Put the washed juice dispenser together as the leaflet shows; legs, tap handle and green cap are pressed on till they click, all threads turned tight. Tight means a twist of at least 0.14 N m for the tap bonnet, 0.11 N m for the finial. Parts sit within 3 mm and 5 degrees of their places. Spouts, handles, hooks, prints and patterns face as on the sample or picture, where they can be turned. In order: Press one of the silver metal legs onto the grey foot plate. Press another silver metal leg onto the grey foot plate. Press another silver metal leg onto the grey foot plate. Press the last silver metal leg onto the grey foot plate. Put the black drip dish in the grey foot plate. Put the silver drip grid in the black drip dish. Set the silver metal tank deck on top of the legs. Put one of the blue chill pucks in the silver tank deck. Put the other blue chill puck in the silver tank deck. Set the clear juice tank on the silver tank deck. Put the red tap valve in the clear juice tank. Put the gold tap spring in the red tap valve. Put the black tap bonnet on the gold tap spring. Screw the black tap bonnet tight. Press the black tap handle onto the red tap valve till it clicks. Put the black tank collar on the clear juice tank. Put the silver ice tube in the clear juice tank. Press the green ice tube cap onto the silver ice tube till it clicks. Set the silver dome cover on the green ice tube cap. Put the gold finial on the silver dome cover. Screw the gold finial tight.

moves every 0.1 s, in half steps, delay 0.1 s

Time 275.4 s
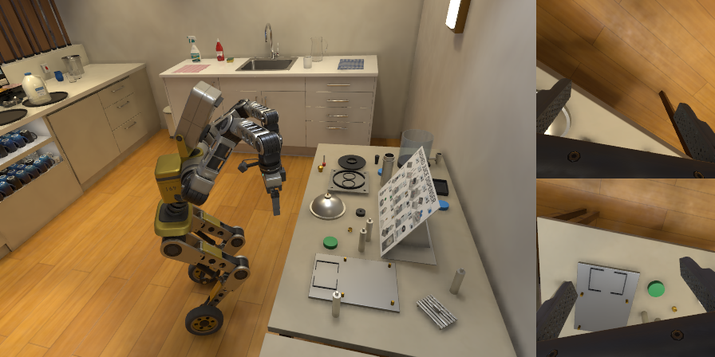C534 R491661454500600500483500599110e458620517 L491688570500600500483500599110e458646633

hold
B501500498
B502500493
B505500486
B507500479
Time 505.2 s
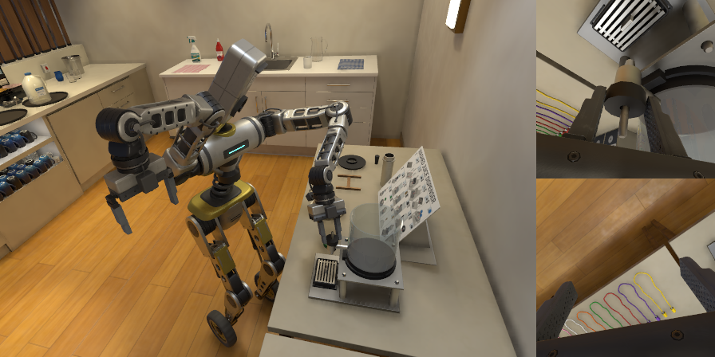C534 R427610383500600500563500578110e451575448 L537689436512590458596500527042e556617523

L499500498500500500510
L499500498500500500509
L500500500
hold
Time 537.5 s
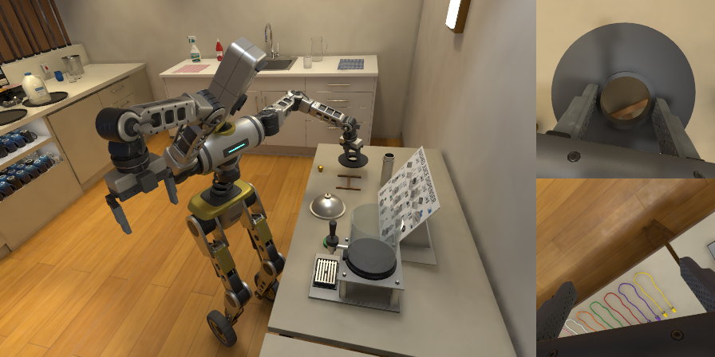C534 R427610383500600500563500578110e452574448 L592712601520597516563500422058e518634619

L489464401500518500500
L489462401499520502500e524504489
L491462400499522502500
L493462400500524500500
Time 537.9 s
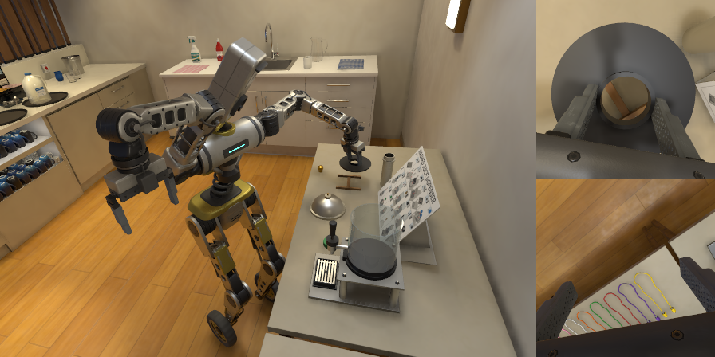C534 R427610383500600500563500578110e452575448 L590704579522597513551500414058e523634617

L495462399500526500500
L495460399500526500500
L495460401500528500500
L497460401498530501500
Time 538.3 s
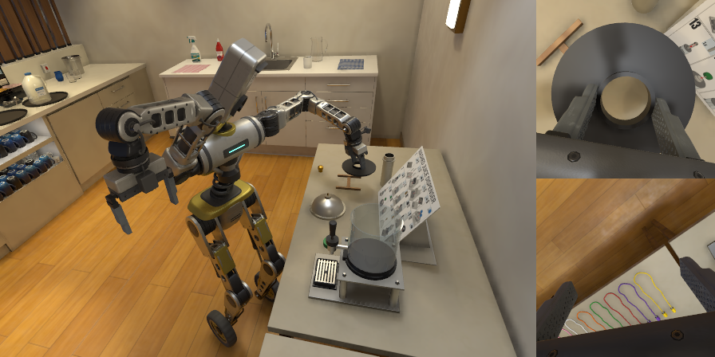C534 R427610383500600500563500578110e452575448 L588695557524597509533501406058e532633612

L499458400498530501500
L500456402500530500500
L500456402500532500500
L502456401500532500500
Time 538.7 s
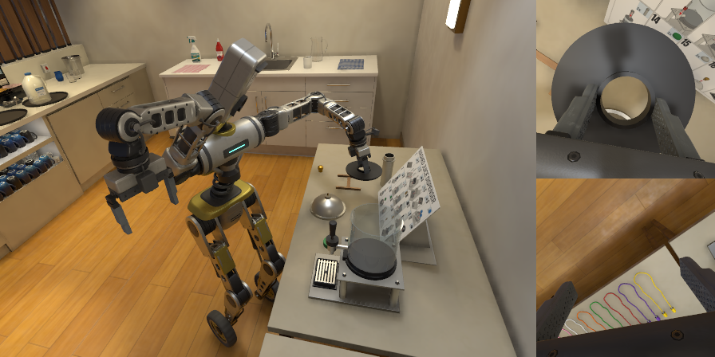C534 R427610383500600500563500578110e452575448 L588686535525597503510500401058e543632601

L502456403500532500500
L502456403498532499500e540482432
L504454403498530499500e537476428
L504452403500530500500
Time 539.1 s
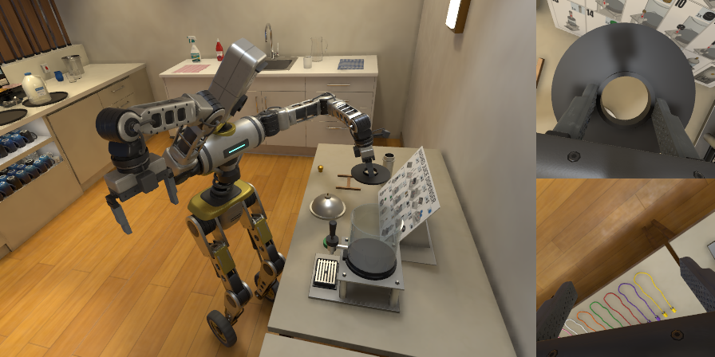C534 R427610383500600500563500578110e452575448 L589676514526597496486500401058e554630587

L504454403500530500500
L507454404500528500500
L509454405500526500500
L508458410498522499500
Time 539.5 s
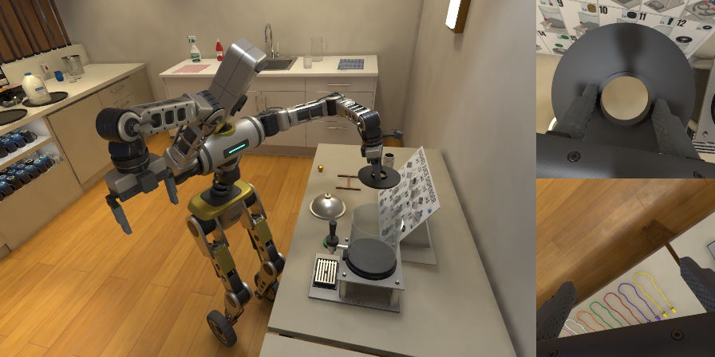C534 R427610383500600500563500578110e452575448 L590666492523597491464500407058e560625569

L506464417498518499500
L506472431499514498500
L504480444500510500500
L501488462
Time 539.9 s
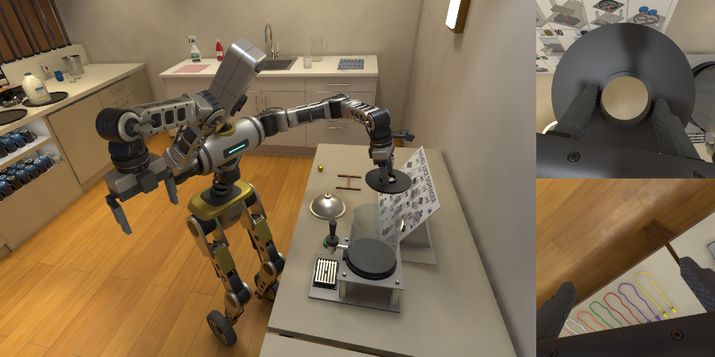C534 R427610383500600500563500578110e452575448 L591659475523597488453500412058e562621552

L499494477499502498500
L502498491
hold
hold
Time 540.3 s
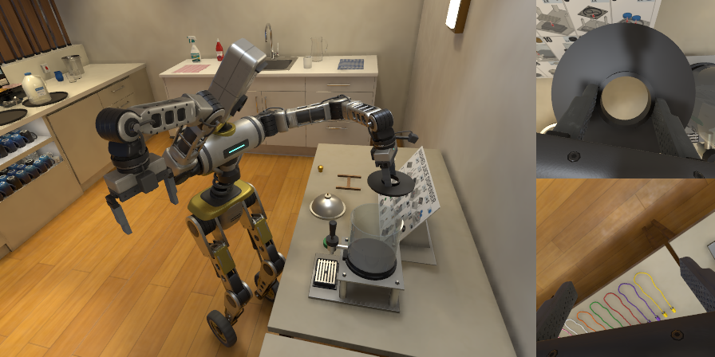C534 R427610383500600500563500578110e452575448 L591658471523597488451500413058e562620546

hold
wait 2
R500496500 L500494500e499488502
R500482500e502484499 L500482500e498476501
R500466500e502468499 L500464500e500464500
